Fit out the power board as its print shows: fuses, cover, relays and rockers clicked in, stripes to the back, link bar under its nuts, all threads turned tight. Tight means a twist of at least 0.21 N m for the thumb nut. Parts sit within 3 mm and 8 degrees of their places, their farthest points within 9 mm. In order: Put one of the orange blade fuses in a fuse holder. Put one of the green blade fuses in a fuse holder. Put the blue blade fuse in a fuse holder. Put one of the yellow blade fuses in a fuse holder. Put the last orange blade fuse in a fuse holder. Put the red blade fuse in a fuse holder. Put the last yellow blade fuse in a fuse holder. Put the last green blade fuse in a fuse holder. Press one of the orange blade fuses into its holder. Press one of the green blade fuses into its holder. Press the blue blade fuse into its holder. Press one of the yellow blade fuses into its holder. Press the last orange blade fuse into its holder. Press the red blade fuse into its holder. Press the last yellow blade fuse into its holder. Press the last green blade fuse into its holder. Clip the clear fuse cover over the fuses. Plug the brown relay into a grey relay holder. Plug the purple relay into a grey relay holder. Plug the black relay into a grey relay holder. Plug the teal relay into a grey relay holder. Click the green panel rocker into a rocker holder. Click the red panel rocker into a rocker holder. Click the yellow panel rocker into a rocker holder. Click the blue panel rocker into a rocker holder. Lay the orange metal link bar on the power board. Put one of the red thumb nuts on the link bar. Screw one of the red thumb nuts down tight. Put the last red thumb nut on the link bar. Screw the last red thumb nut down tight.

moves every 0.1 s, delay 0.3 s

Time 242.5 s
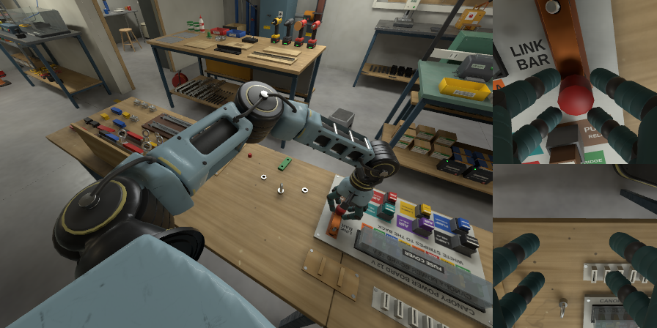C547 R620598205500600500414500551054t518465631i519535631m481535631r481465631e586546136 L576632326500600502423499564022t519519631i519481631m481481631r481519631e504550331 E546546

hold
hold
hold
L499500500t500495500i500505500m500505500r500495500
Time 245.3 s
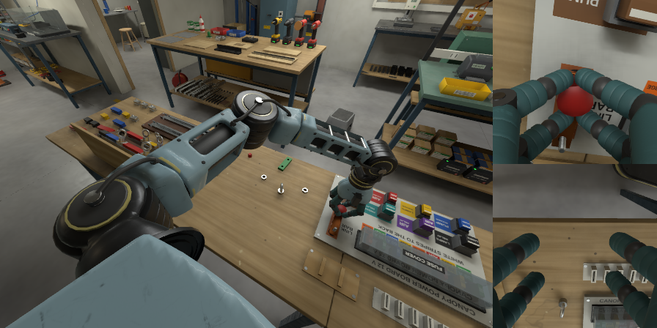C547 R620598205500600500414500551054t518465631i519535631m481535631r481465631e586546136 L576632326500600498589499455000t519508629i519491629m481492630r481509630e503555332 E546546

L499499499500572499500
L499499499500572500500
L499499499500571500500
L499499499500571500500
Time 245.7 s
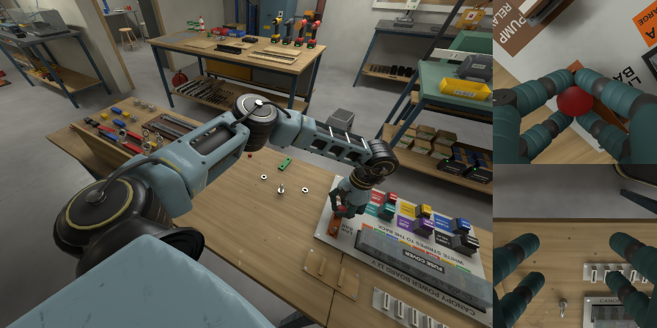C547 R620598205500600500414500551054t518465631i519535631m481535631r481465631e586546136 L576632326499600499511499401000t519507629i519491630m481491630r481509630e503557332 E546546

L499499499500571499500e500499500
L499499499500571499500
L499499499500568500500
L499499499500554500500
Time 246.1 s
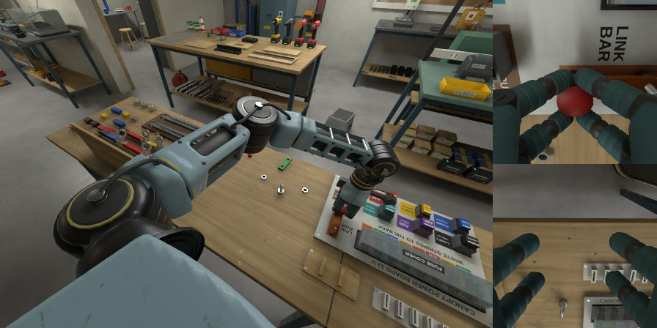C547 R620598205500600500414500551054t518465631i519535631m481535631r481465631e586546136 L576632326498600500439499421000t519507629i519491630m481492630r481509630e503557331 E546546

L498499499500537500500
L498499499500519500500
L498499499500508500500
hold
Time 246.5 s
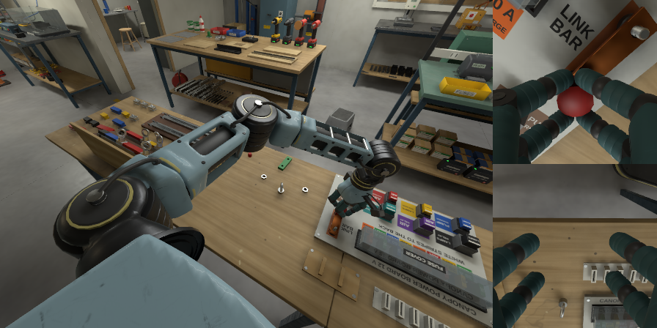C547 R620597205500600500414500551054t518465631i519535631m481535631r481465631e586546136 L576632326499600501401499486000t519507629i519491629m481492630r481509630e503556332 E546546

hold
hold
L498499499500496500500t499497499i500508497m500507497r500493497
L499499499500490500500t499503500i500501499m500500499r500499499
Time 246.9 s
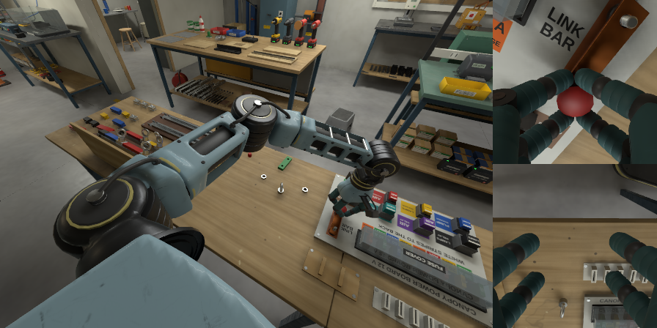C547 R620597205500600500414500551054t518465631i519535631m481535631r481465631e586546136 L576632326499600501400499498000t519507629i519491629m481492630r481509630e502557332 E546546

L499499499500473500500t499509501i500493501m500492501r500507501
L498499499500454500500t499510501i500490501m500490501r500510501
L498499499500439500500t500509501i500489502m500490501r500510501
L498499500500432500500i500493501r500508501
L499499501500430500500t500501500i500498500m500498500r500503500e503497498
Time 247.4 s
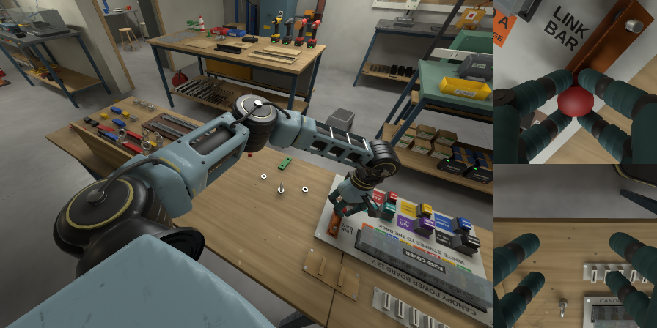C547 R620597205500600500414500551054t518465631i519535631m481535631r481465631e586546136 L576632326499600501401499485005t519511630i519490629m481489630r481510630e503557332 E546546

Re502501501 L499499501500429500500r500499500
L498499500500429500500r500499500
L498500499500429500500
L498499500500429500500e501497500
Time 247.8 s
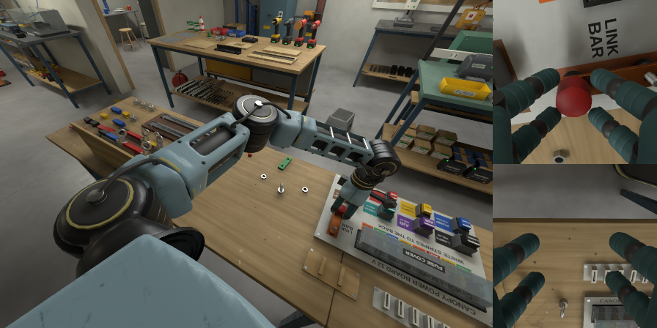C547 R620598205500600500414500551054t518465631i519535631m481535631r481465631e586546137 L576632326498600500441499419023t519520631i519480631m481480631r481520631e503557332 E546546

L498499500500428500500
L498499500500428500500
L498499500500429500500
L499500500500429500500
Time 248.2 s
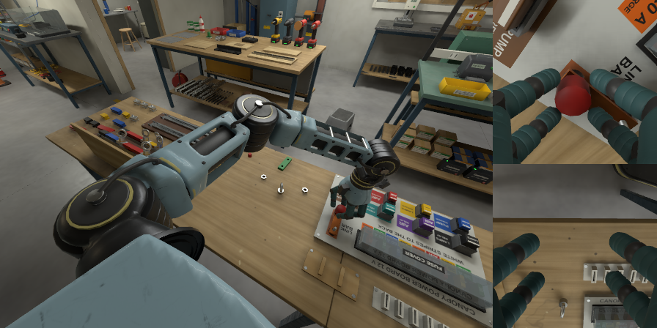C547 R620598205500600500414500551054t518465631i519535631m481535631r481465631e586546136 L576632326499600499525499403022t519519631i519481631m481480631r481519631e503556332 E546546

L499500500500429500500
L499499500500429500500
Re501501500 L498499500500429500500e502494499
L498499500500428500500
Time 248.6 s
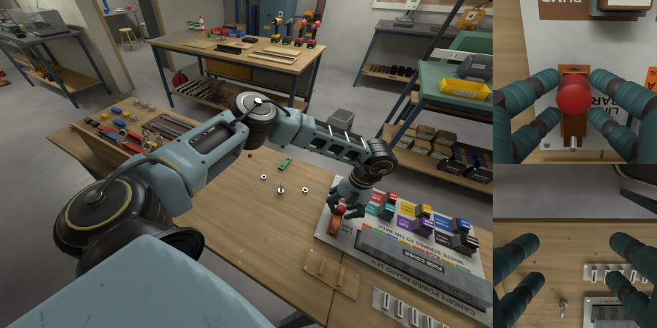C547 R620598205500600500414500551054t518465631i519535631m481535631r481465631e586546136 L576632326500600498595499469022t519519631i519481631m481480631r481519631e502555332 E546546

L498499500500428501500
L499499500500429501500
L499499500500429500500
L499499500500429500500
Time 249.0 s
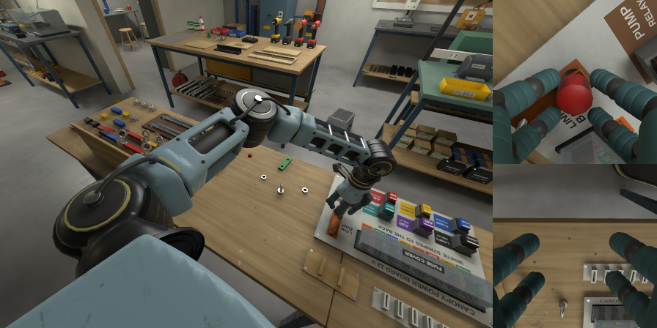C547 R620598205500600500414500551054t518465631i519535631m481535631r481465631e586547136 L576632326502600499590499544022t519519631i519481631m481480631r481519631e502554332 E546546

L498499499500429500500
L498499500500429500500e506494496
L498500500500429500500
L499499500500430500500
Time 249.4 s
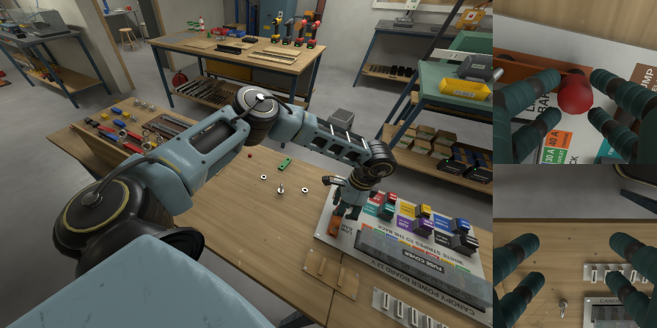C547 R620598205500600500414500551054t518465631i519535631m481535631r481465631e586547136 L576632326501600501511499599022t519519631i519481631m481480631r481519631e503552332 E546546

L499499500499435500500
L499499500500452500500
L498500500500471500500
L498499499500487500500
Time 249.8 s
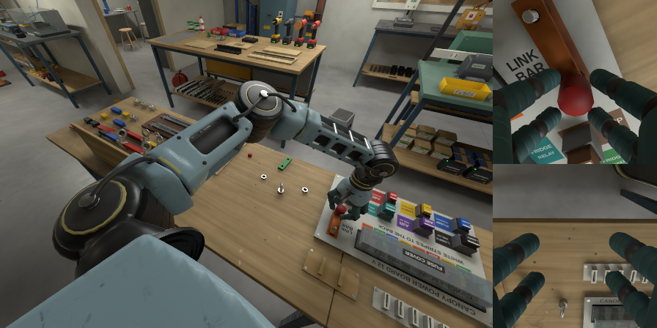C547 R620598205500600500414500551054t518465631i519535631m481535631r481465631e586547136 L576632326500600502439499579022t519519631i519481631m481480631r481519631e504550331 E546546

hold
hold
L499500500
hold
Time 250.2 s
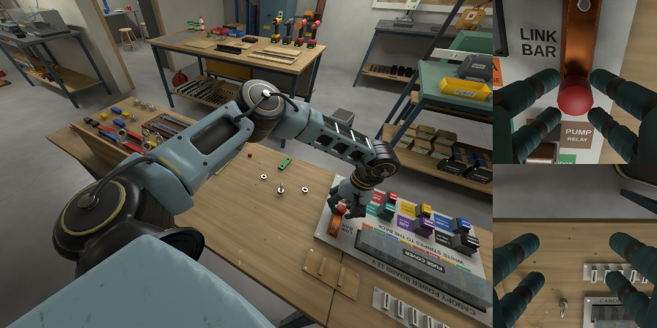C547 R620598205500600500414500551054t518465631i519535631m481535631r481465631e586547136 L576632326500600501410499544022t519519631i519481631m481480631r481519631e505549330 E546546

hold
L498500500t500496500i500504500m500505500r500495500
L498501500
Lt500496500r500495500
Lt500496500i500504500m500505500r500495500
L499499500500501500500t500496500i500504500m500505500r500495500
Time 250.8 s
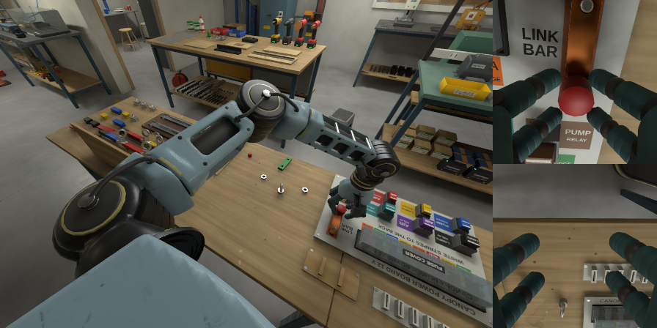C547 R620598205500600500414500551054t518465631i519535631m481535631r481465631e586547136 L576632326499600501410499544018t519517631i519483631m481483631r481517631e505549330 E546546

L499499500500505500500t500496500i500504500
L499499500500520499500t500499500i500501500m500502499r500497499
L498499500500538499500t500497498i500505498m500506497r500493497
L498500500500555500500t500496498i500506497m500507497r500491496
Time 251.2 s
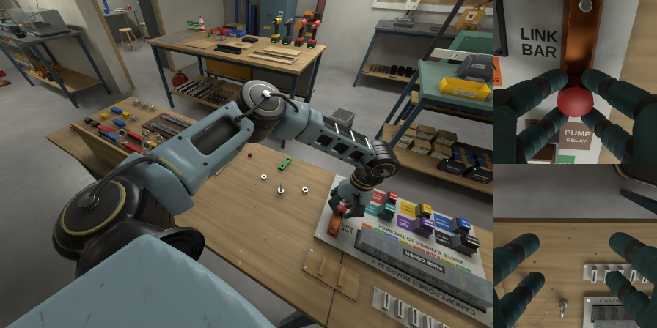C547 R620598205500600500414500551054t518465631i519535631m481535631r481465631e586547136 L576632326499600501410499544009t519512631i519487631m481487631r481513632e505549330 E546546

L498500500500565500500t500498499i500504498m500505498r500493497
L499499499500569500500t500498499i500504498m500505498r500493497
L498499500500571499500t500498499i500505498m500506498r500492497
L499499500500571499500t500497498i500506497m500507497r500491496
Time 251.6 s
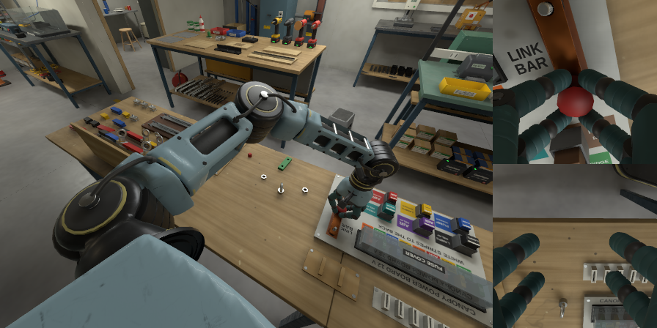C547 R620598205500600500414500551054t518465631i519535631m481535631r481465631e586547136 L576632326500600501451499587004t519510630i519490630m481490630r481510631e504551331 E546546

L499499500500571499500t499496498i500508497m500508496r500490495
L499499500501571500500t499496498m500508496r500489495e499503500
L499498500501572499500t499495499i500509497
L499498500500572499500m500508497
